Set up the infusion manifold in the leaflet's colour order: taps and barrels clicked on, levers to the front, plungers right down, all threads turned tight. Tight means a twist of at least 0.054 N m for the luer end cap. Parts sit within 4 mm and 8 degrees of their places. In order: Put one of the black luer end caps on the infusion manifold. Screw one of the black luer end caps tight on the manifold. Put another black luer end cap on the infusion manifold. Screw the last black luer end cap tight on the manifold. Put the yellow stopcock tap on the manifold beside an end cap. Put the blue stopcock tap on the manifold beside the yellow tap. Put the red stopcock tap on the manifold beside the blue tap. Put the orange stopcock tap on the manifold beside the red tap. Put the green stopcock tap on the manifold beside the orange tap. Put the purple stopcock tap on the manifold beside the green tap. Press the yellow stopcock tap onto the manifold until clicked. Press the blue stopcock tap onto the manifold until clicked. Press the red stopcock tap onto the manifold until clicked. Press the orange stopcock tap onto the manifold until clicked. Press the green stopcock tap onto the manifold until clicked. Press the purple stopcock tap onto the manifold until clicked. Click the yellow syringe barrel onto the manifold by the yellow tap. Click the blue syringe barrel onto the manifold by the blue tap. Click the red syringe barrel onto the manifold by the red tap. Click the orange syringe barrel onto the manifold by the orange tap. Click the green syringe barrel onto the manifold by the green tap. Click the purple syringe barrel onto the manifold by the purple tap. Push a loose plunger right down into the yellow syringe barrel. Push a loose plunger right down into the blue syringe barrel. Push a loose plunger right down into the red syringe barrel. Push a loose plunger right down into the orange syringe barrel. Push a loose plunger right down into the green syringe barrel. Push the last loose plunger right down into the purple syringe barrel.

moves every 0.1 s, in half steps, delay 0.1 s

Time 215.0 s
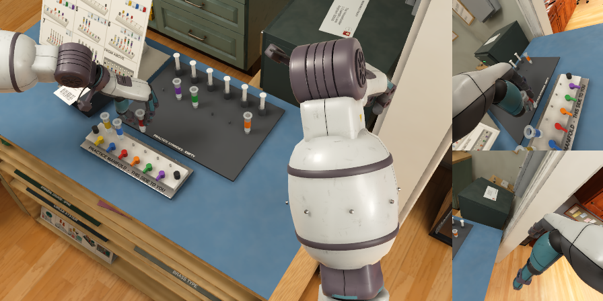C555 R549673383500600501577499564119t521486652i530630654m506630655e536694280 L434765458501600500405501469006t522455653i534428655m509428654e297695443

L467528481
L487526492
L497520497499500503500
L500514500
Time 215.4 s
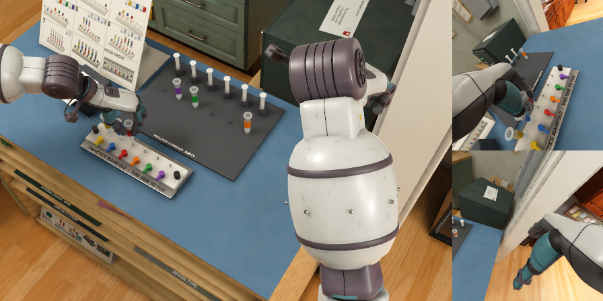C555 R549673383500600501577499564119t521486652i530630654m506630655e536694280 L427770455500600500405500469006t522455653i534428655m509428654e290699439

L500510500
hold
hold
hold
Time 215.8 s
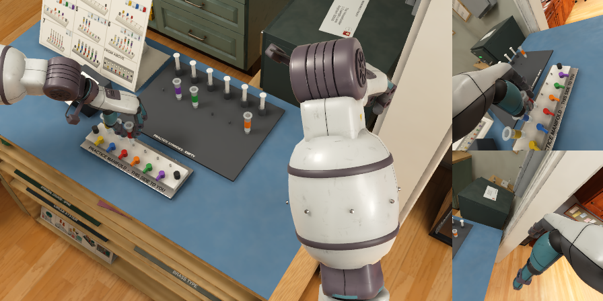C555 R549673383500600501577499564119t521486652i530630654m506630655e536694280 L427772455500600500405499469006t522455653i534428655m509428654e290699439

hold
L500502500499500498500
L498504501500500494500
L496506499499500492500
L496506499499500492500
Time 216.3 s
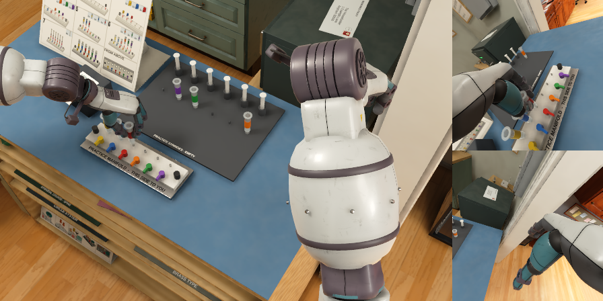C555 R549673383500600501577499564119t521486652i530630654m506630655e536694280 L427772455502600500405502469006t522455653i534428655m509428654e289699438

L496510501
L498516501
L500518500
L500518500
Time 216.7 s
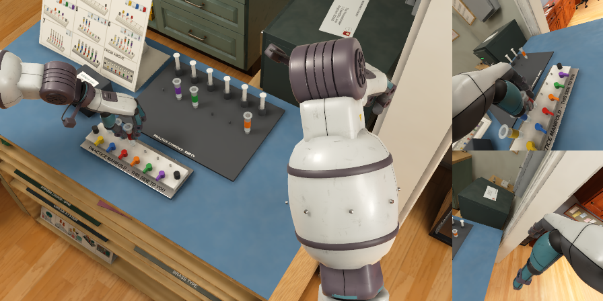C555 R549673383500600501577499564119t521486652i530630654m506630655e536694280 L427774455505600499405505469006t522455653i534428655m509428654e287700437

hold
hold
hold
L498518501t504480493i497513495m499509496
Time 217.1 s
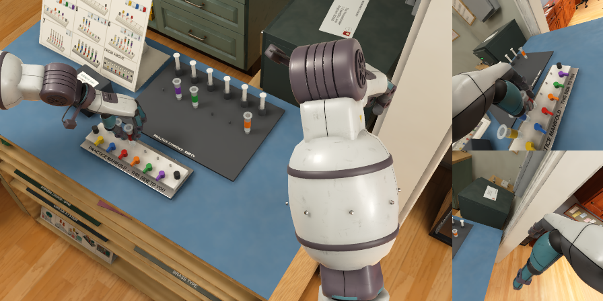C555 R549673383500600501577499564119t521486652i530630654m506630655e536694279 L427775455505600500405505469006t522455653i534428655m509428654e288700437

L498526501t504477491i497514494m499511495
L496532501
L494534502t502476491i497512496
L494532502
